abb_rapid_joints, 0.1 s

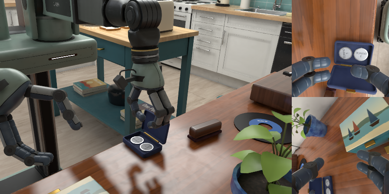R joints 7 89 13 40 -53 95, 640 -117 987, 66 44 -61, -17 -71 -68, 55, tips 0 -37 145, 12 36 147, -12 36 147. L joints -6 92 118 0 -84 1, 620 113 924, 14 -2 -99, -99 8 -14, 30, tips 0 24 130, 12 -23 131, -12 -22 131. Torso joints 634. Camera 1008 -279 1241, -65 64 -41, 69 73 4
T_ROB_R: MoveAbsJ [7.1,89.2,12.7,40.5,-52.7,94.8], vmax, fine, tool0;
T_ROB_R: g_MoveTo 55.4;
T_ROB_R: Set_thumb [0.0,-36.6,145.4];
T_ROB_R: Set_index [11.5,35.9,146.6];
T_ROB_R: Set_middle [-11.5,35.8,146.7];
T_ROB_L: MoveAbsJ [-5.7,92.3,117.8,0.0,-84.0,1.3], vmax, fine, tool0;
T_ROB_L: g_MoveTo 29.7;
T_ROB_L: Set_thumb [0.0,24.3,129.8];
T_ROB_L: Set_index [11.5,-22.6,130.9];
T_ROB_L: Set_middle [-11.5,-22.4,130.9];
Set_torso [634.4];

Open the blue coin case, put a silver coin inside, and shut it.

T_ROB_R: g_MoveTo 55.9;
T_ROB_R: Set_thumb [0.0,-36.2,145.5];
T_ROB_R: Set_index [11.5,35.9,146.5];
T_ROB_R: Set_middle [-11.5,35.9,146.5];
T_ROB_L: MoveAbsJ [-5.7,93.0,118.5,0.0,-84.8,1.3], vmax, fine, tool0;
T_ROB_L: g_MoveTo 30.2;
T_ROB_L: Set_thumb [0.0,25.0,129.9];
T_ROB_L: Set_index [11.5,-21.9,130.8];
T_ROB_L: Set_middle [-11.5,-21.7,130.8];
